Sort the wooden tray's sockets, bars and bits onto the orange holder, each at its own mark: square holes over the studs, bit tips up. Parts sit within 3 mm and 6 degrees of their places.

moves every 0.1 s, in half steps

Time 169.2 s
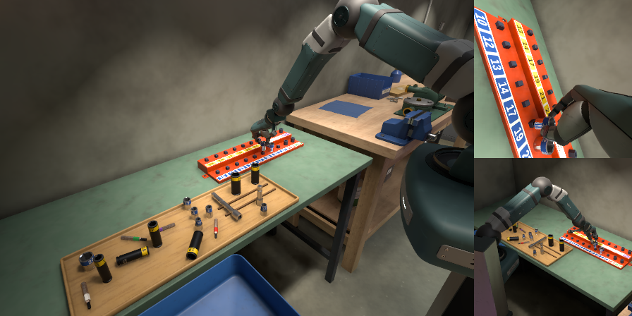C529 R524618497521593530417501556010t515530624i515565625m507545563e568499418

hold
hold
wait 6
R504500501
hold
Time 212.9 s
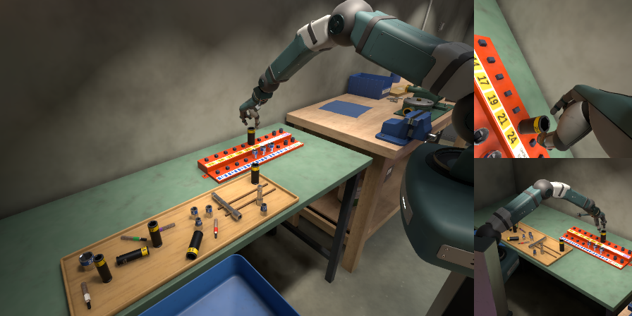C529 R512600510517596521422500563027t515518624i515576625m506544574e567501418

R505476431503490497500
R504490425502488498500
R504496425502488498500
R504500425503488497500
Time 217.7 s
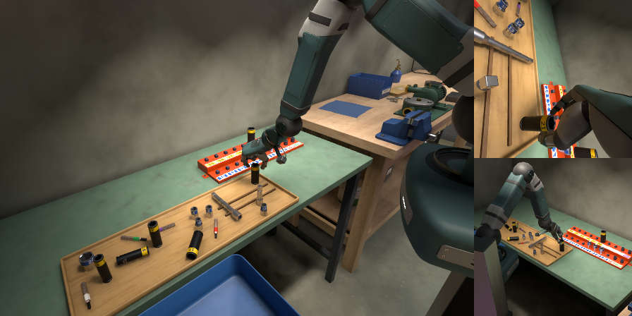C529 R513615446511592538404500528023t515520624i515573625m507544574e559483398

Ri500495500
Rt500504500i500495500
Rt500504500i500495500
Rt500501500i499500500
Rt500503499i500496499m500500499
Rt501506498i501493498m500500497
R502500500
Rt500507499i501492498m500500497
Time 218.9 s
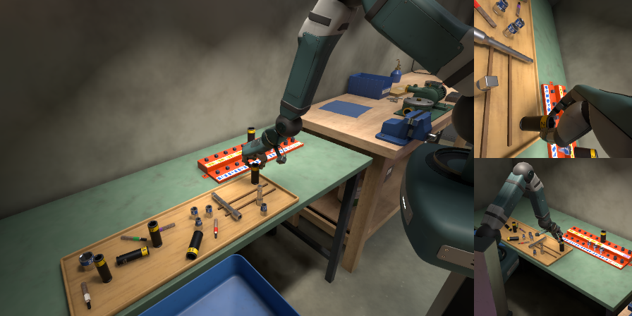C529 R512615446512592538404500528014t515527624i515567625m507544568e559483398

R502500502491510504500m500500497
R503502503485518505500
R503502503481524508500m500500497
R503502503481526508500
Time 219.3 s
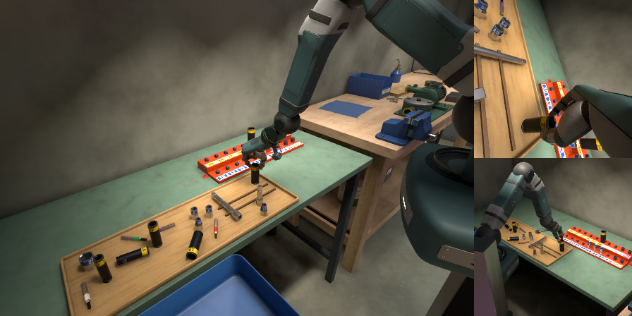C529 R512615446512596526409500541014t514527624i515566625m507544565e560483399

R503502503481526508500
R503502503484526510500
R505502503484526510500
R505502503484526510500t503507499i501494499m500501500
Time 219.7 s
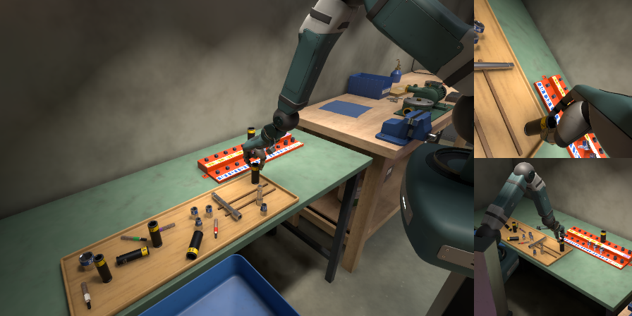C529 R513615447509599512418500558014t513527624i515566625m507544564e560483399

R505502503486526511500
R504502501486524511500
R504504501492516508500
hold
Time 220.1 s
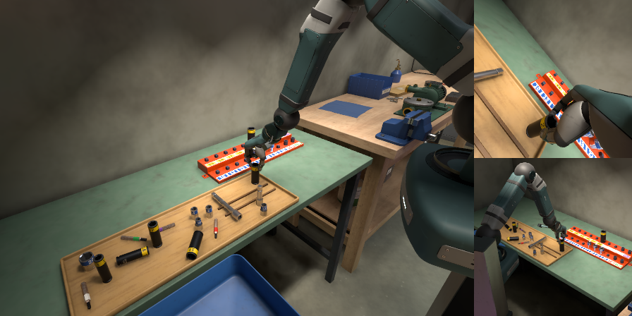C529 R513615447503600503427500569014t514527624i516566625m507545564e561483400

hold
R504486499t502508498i500492498
R502468502t503512497i501489497m500500499
R498454519500502500500i501488497
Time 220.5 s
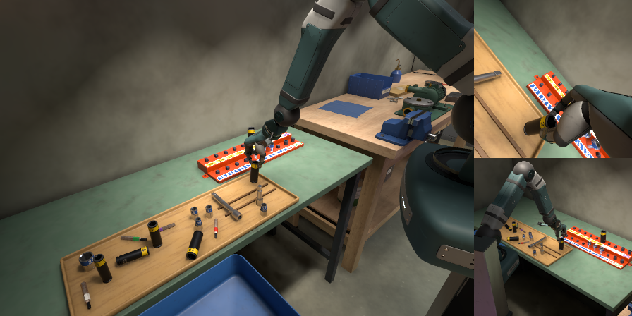C529 R513611447503600503427500569014t516527624i515566625m507545564e562481399

R496450536t501513497i502487497
R492454555502504500500
R490464566502504500500
R490470574502504498500
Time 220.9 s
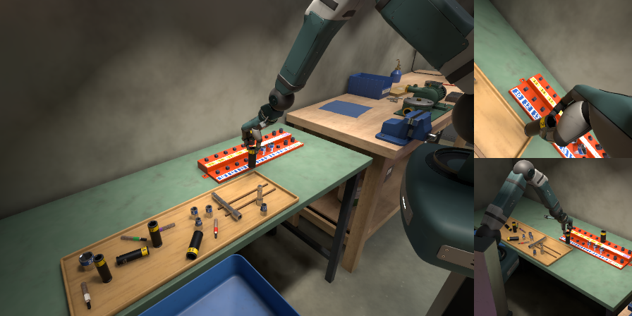C529 R511604458504600504429500571013t516527624i515566625m507545563e565478399

R490476574502504498500
R492480576502504500500
R492480576502504500500
R491482572502504500500
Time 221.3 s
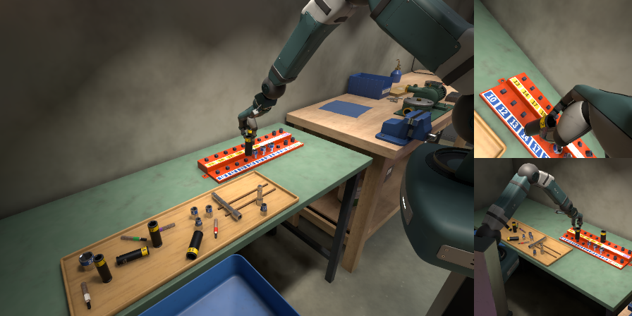C529 R508599475506600504432501573013t516527624i515566625m507545563e566482404

R493486567
R494488563502502500500t499512497
R494488563502502500500
R494490563502502500500
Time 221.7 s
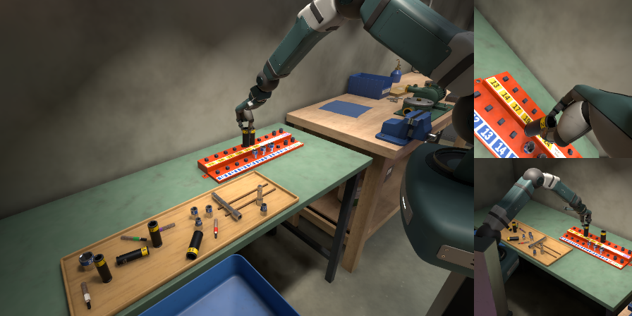C529 R505597489507600505433501575013t515527624i515566625m507545563e565489409

R492494563502502500500
R492500563502502500500
R493506561
R496518548502502502500
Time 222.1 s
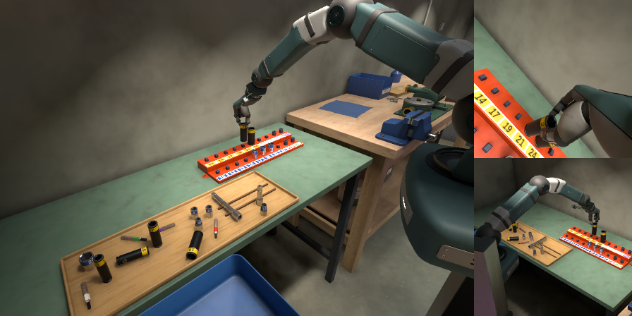C529 R503598502508600505434501576013t515527624i515566625m507545563e564499415

R499528533
R502526516502500502500
R503518503
R504508499
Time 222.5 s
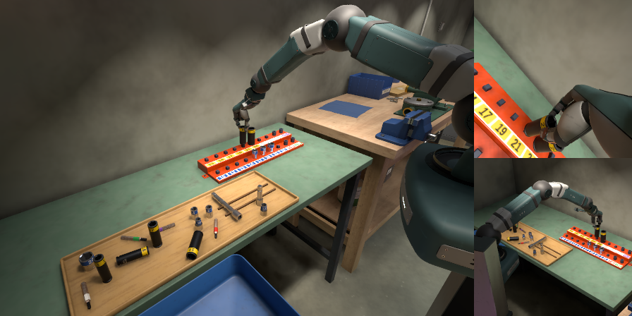C529 R502603506508600506435501576013t515527624i515566626m507545563e563506418

hold
hold
hold
hold
